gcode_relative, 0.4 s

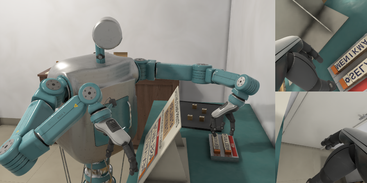R 468 -238 176, 0 0 -100, 100 0 0, 96, tips 15 -12 123, 21 106 124, 4 106 125. L 544 249 111, 17 0 -98, 81 57 14, 32, tips 15 -14 125, 15 -80 125, 6 -43 74. Base. Camera 1032 -710 650, -68 66 -32, 71 71 -3

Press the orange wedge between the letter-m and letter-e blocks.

T2 G91 G1 X-10.4 Y5.2 Z49.1 A10.6 B-3.2 C2.4 S32.5
